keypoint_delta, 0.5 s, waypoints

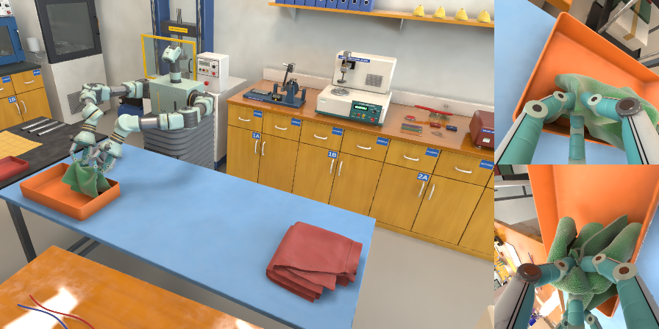R -721 803 1343, -14 76 -64, 76 49 42, 10, tips 0 -10 146, 11 6 145, -14 7 145. L -611 805 1288, -42 76 -50, -71 -62 -34, 6, tips 0 13 145, 7 -2 146, -11 -6 144. Base. Camera 940, 3 50 87, 100 -5 0

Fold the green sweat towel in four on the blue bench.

R542507529485502502520520524t500530478i464479467m535481470 L538507531488496498532526521t500471480i463520462m533518470 B500500500
